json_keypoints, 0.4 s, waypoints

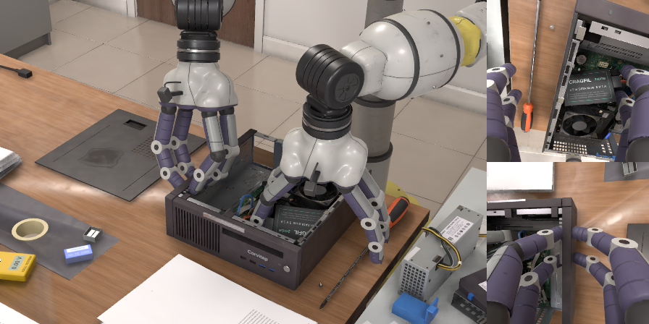R 998 122 81, 30 22 -93, 11 -98 -19, 10, tips 30 -18 233, 29 18 232, -29 21 233, -29 -7 232. L 938 378 46, -7 -1 -100, 31 -95 -1, 202, tips 29 116 235, 29 -115 234, -29 -116 235, -29 116 234. Camera 1924 924 930, -67 -50 -55, -61 79 2
{"right": {"points": [962.6, 96.1, 192.7, 996.5, 136.9, 84.0, 999.9, 107.3, 78.2], "thumb": [29.6, -17.8, 233.3], "index": [29.5, 18.1, 232.4], "middle": [-29.5, 20.7, 232.7], "ring": [-29.5, -6.6, 232.4]}, "left": {"points": [946.9, 378.9, 166.0, 973.0, 272.4, 44.9, 903.8, 483.0, 47.6], "thumb": [29.5, 116.3, 234.6], "index": [29.5, -115.2, 234.5], "middle": [-29.5, -115.6, 234.9], "ring": [-29.5, 115.7, 234.1]}}

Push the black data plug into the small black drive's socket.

{"right": {"points": [962.5, 95.1, 195.0, 997.7, 132.8, 86.2, 999.7, 113.3, 81.9], "thumb": [29.3, 17.2, 213.5], "index": [29.5, -20.7, 211.6], "middle": [-30.5, -15.6, 214.6], "ring": [-30.5, 17.1, 220.6]}, "left": {"points": [947.3, 377.8, 169.5, 973.0, 271.9, 48.1, 904.4, 482.1, 51.6], "thumb": [29.2, 115.3, 234.0], "index": [29.5, -115.1, 234.5], "middle": [-29.5, -115.7, 235.2], "ring": [-29.5, 115.1, 234.4]}}
